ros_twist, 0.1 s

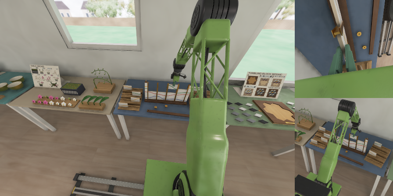R 860 27 971, 1 1 -100, -100 0 -1, 10. Base. Camera 21 204 1588, 71 8 -70, 11 -99 0

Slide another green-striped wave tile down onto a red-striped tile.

twist: {linear: {x: 0.001, y: -0.002, z: -0.105}, angular: {x: 0.00, y: 0.00, z: 0.00}}
gripper: {position: 0.007}
cmd_vel: {linear: {x: 0.000, y: 0.000}, angular: {z: 0.00}}
